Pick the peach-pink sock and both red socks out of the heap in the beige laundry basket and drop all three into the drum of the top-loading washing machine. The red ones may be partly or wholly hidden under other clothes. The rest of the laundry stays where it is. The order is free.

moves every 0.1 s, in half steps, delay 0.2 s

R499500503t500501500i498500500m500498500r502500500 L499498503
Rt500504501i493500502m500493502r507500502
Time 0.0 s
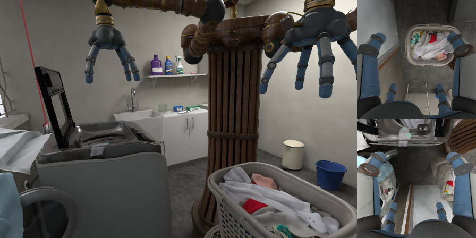C512 R436498431500600500594500465195t500390679i609500679m500609679r391500679e536437459 L584510372500600500406500535196t500610679i610500679m500390679r390500679e676450421

Rt500522506i486500504m500486504r514500504
R498498505t500522506i486500504m500486504r514500504 L498498505
Rt500522505i486500503m500486503r514500503
Rt500522504i486500503m500486503r514500503
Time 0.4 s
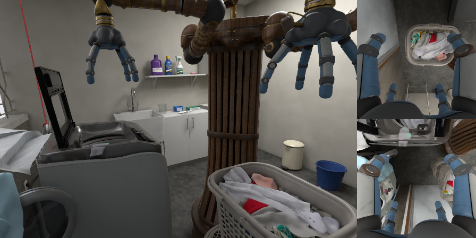C512 R436499431500600500594500465187t500397681i603500681m500603681r397500681e536437459 L585510372500600500406500535196t500610679i610500679m500390679r390500679e676450421

Rt500522502i487500502m500486502r514500502
Rt500522501i489500501m500486502r514500502
Rt500522499i492500500m500485501r515500501
Rt500520498i494500500m500486501r514500501
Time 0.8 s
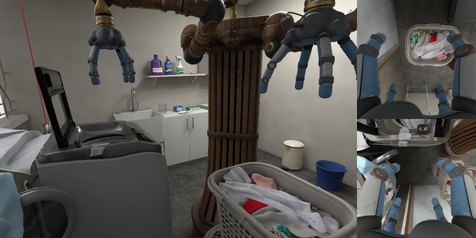C512 R436498431500600500594500465133t500431687i584500685m500584685r416500685e536437459 L585510372500600500406500535196t500610679i610500679m500390679r390500679e676451421

Rt500515497i495500499m500486500r514500500
Rt500511496i495500499m500486499r514500499
Rt500509496i495500499m500486499r514500499
Rt500509495i495500499m500486498r514500498
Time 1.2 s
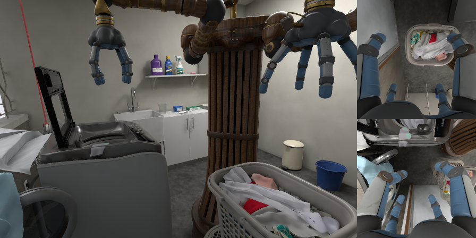C512 R436498431500600500594500465094t500454685i576500684m500567686r433500686e536437459 L584510372500600500406500535196t500610679i610500679m500390679r390500679e676451421

Rt500507496i495500499m500486498r514500498
Ri495500499m500486498r514500498
R497498506i495500499m500486497r514500497
Ri496500499m500487497r514500497
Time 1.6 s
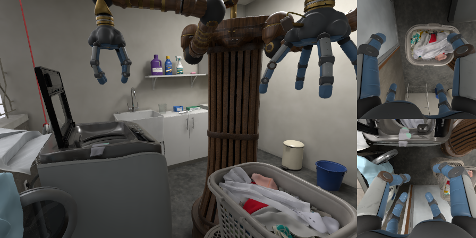C512 R436498431500600500594500465067t500464679i571500683m500551683r449500683e536437459 L585510372500600500406500535196t500610679i610500679m500390679r390500679e676451421

Ri496500498m500491497r513500496
Ri496500498m500494497r513500495
Ri496500498m500497498r513500495
Ri496500498r513500494
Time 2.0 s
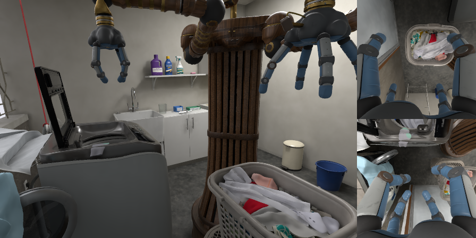C512 R436498432500600500594500465052t500465679i565500681m500537680r465500680e536437459 L584510372500600500406500535196t500610679i610500679m500390679r390500679e676451421

Ri497500498r512500494e491530491
Ri498500499r512500494e491552487
Rr512500493e488560486
Rr511500493e484556488
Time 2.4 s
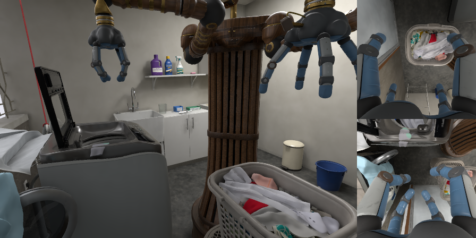C512 R436498432500600500594500465050t500465679i560500679m500535679r480500673e536439459 L585510372500600500406500535196t500610679i610500679m500390679r390500679e676450421

Rr511500492e484552491
Rr511500492e482554492
Rr510500492e480556493
R498500505r510500491e474554494
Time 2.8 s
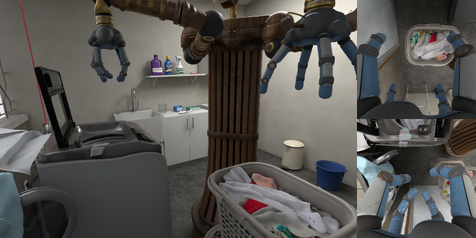C512 R436498432500600500594501465050t500465679i560500679m500535679r494500664e535450457 L584510372500600500406500535196t500610679i610500679m500390679r390500679e676451421

R503504505r509500491e482546496 L502498504
R519514506r509500491e516518500 L521496505
R540524508r509500490e550488505 L543494509
R562532510500502500500r508500490e568488509 L564494513
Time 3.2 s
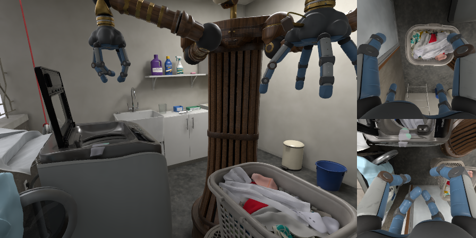C512 R436499432500600500594501465050t500465679i560500679m500535679r505500654e532462455 L585510372500600500406500535196t500610679i610500679m500390679r390500679e677451421

R575538509500504500500r508500490e569512511 L576494514
R584544509r507500490e576534514 L585492514
R587550510500502500500r507500489 L591490513
R587554510500504500500r506500489 L592492514
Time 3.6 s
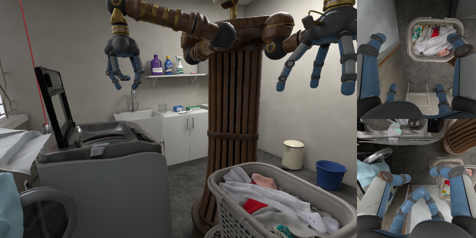C512 R451507433500600500593500464050t500465679i560500679m500535679r515500643e547461457 L600509374500600500406500535196t500610679i610500679m500390679r390500679e688451426

R588554512r506500489 L593492516
R588552512502502499500r505500489 L594492515
R590552511502502499500r505500489 L596492514
R590554511501502497500r504500490e575544542 L594492515
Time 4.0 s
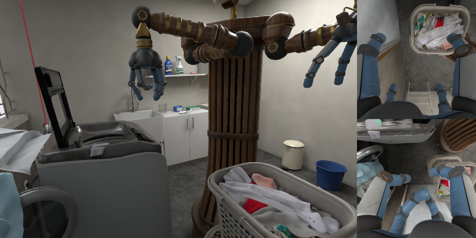C512 R471519435499600499592500462050t500465679i560500679m500535679r522500630e567470463 L621508376500600500406500535196t500610679i610500679m500390679r390500679e704451435

R590552511501502497500r502500492 L592490514
R587554510500504500500r500500494 L589492514
R587554510500504500500r500500495 L580492514
R590552511r499500496 L567492511
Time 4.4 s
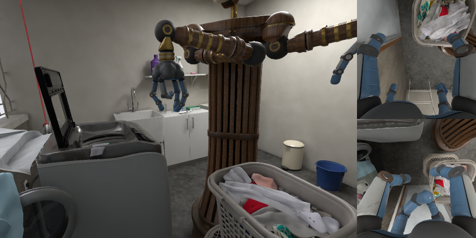C512 R492531437500600500592500460050t500465679i560500679m500535679r527500618e585478473 L643506379499600500406499535196t500610679i610500679m500390679r390500679e718451447

R590552511499502498500 L555494509
R590552511e559532564 L543496509
R590552511502502499500e556532566 L531496506
R590552511502504499500e552528567 L514496504
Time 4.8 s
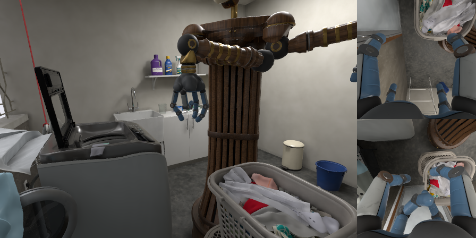C512 R512543438500600499591500458050t500465679i560500679m500535679r526500613e601485486 L657505381499600500406499535196t500610679i610500679m500390679r390500679e726451456

R589552509e547534570
R590554511499502498500e541542573
R590552511499502498500e538534570
R590552511499502498500e534522568
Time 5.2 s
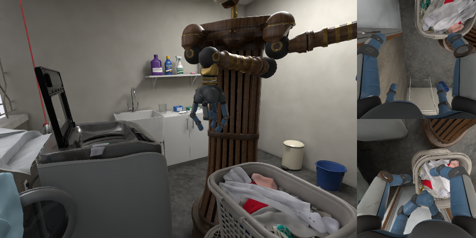C512 R532555440499600500590501456050t500465679i560500679m500535679r526500613e613493502 L661505381500600500406500535196t500610679i610500679m500390679r390500679e728451459

R590552511499502498500e531516565
R590552511499502498500e527514563 L498498505
R590552511499504498500e522514558
R592552510
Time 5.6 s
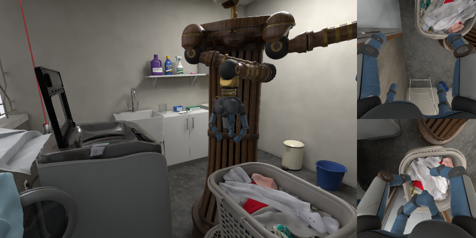C512 R550566441500600500589500454050t500465679i560500679m500535679r526500613e621499518 L661505381500600500406500535196t500610679i610500679m500390679r390500679e728451459

R590552511500502500500
R589550509
R589550509499502498500e510512544
R585550511499502498500e507514539
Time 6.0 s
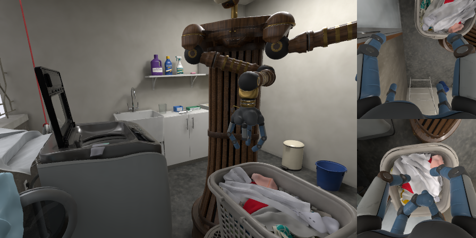C512 R573580443500600500588501452050t500465679i560500679m500535679r526500613e626502532 L660505381500600500406500535196t500610679i610500679m500390679r390500679e728451459

R581546511499502498500e505512534
R570540508499502498500
R558532507499502498500
R544524506
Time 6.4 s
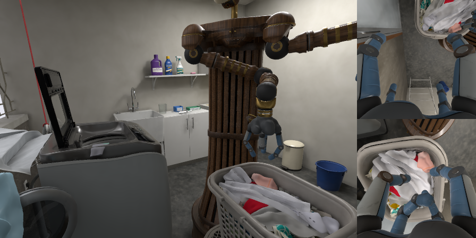C512 R592591445500600500587500450050t500465679i560500679m500535679r526500613e628504541 L661505381500600500406500535196t500610679i610500679m500390679r390500679e727451459

R531516506
R514508504
hold
hold
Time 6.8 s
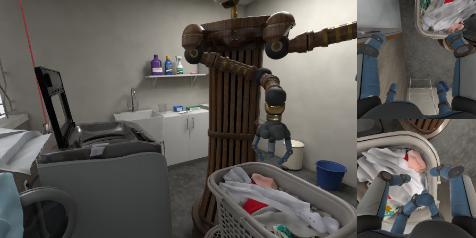C512 R601596446500600500586500450050t500465679i560500679m500535679r526500613e628505544 L660505381500600500406500535196t500610679i610500679m500390679r390500679e727451459

hold
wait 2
L498496505
R498498501
L498496505
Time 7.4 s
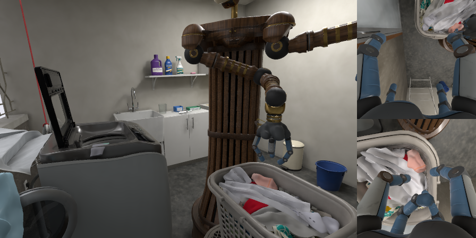C512 R601596446500600500586500450050t500465679i560500679m500535679r526500613e628505545 L660505381500600500406500535196t500610679i610500679m500390679r390500679e727451459

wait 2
Ri492500500
Ri495500502
Ri494500502
Ri487500497
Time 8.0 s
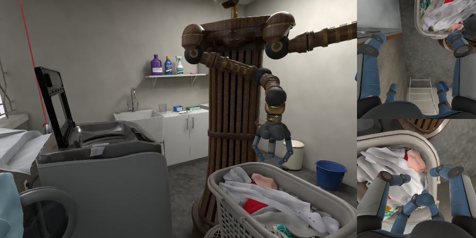C512 R601596445500600500586500450050t500465679i557500679m500535679r526500613e628505544 L660505381500600500406500535196t500610679i610500679m500390679r390500679e728451459

Ri487500497
Ri487500496
Ri488500496
Ri488500496
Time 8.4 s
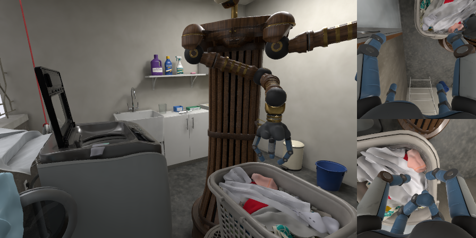C512 R601596445500600500586500450050t500465679i545500677m500535679r526500613e628505544 L660505381500600500406500535196t500610679i610500679m500390679r390500679e728451459

Ri489500497
Ri491500497
Ri491500497
Ri491500497
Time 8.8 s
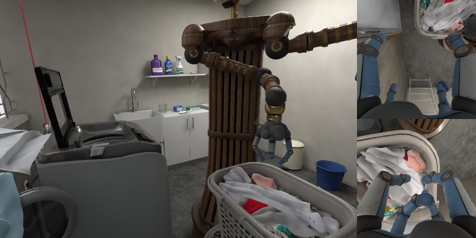C512 R601596445500600500586500450050t500465679i533500674m500535679r526500613e628505544 L660505381500600500406500535196t500610679i610500679m500390679r390500679e728451459

R497500504500502500500i491500497
R495508503505504497500i492500497
R492518502512506493500i492500497
R487528500518508491500i492500497 L496498502
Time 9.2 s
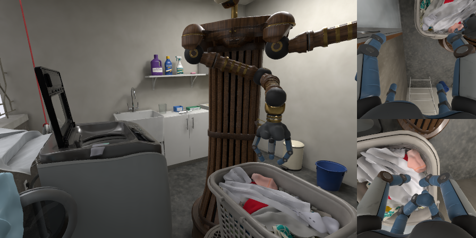C512 R601596446501600501586500449050t500465679i521500670m500535679r526500613e628505544 L660505381500600500406500535196t500610679i610500679m500390679r390500679e728451459

R485534501521510489500i492500497 L496498502
R483540502525512487500i492500497e469508421
R482544501527512488500i492500496
R481544503527514488500i492500496
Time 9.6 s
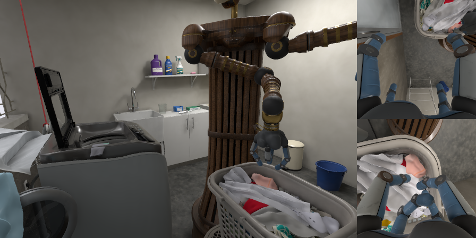C512 R599603446508599515582502443050t500465679i512500667m500535679r526500613e625504533 L660505381500600500406500535196t500610679i610500679m500390679r390500679e727451459

R484542504525512487500i492500496
R490544507518510488500i492500496
R494546510511506492500i492500496
R500548513i492500495
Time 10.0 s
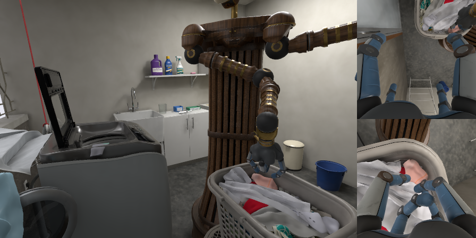C512 R596613447519593533577506437050t500465679i503500662m500535679r526500613e616507516 L660505381500600500406500535196t500610679i610500679m500390679r390500679e728451459

R507548517502502499500i492500495e484530500
R509544516i492500494
R505536513i492500494
R504530512i493500494
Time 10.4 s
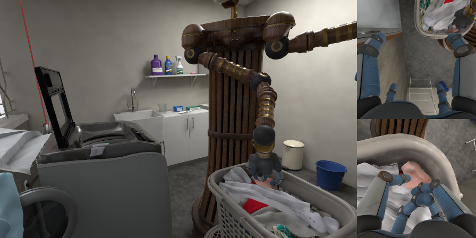C512 R597623449522590536576508435050t500465679i495500658m500535679r526500613e611512512 L660505381500600500406500535196t500610679i610500679m500390679r390500679e728451459

R503526510i493500494
R502514508i493500494
Ri495500496
Rt500503498
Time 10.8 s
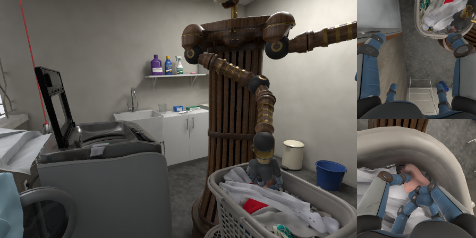C512 R598631451522590537576508435049t500465679i486500650m500534679r525500613e610516512 L660505381500600500406500535196t500610679i610500679m500390679r390500679e728451459

Rt500504497
R499500503t500512499m500494501
Rt500505504
Rt500505504
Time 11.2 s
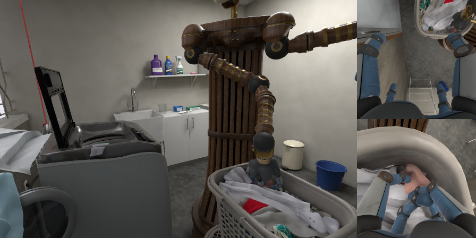C512 R598631451522590536576507435047t500468677i484500650m500534679r525500613e610516513 L660505381500600500406500535196t500610679i610500679m500390679r390500679e728451459

Rt500506502m500494500
Rt500510499m500494500
Rt500513497m500494500
Rt500515495m500494500
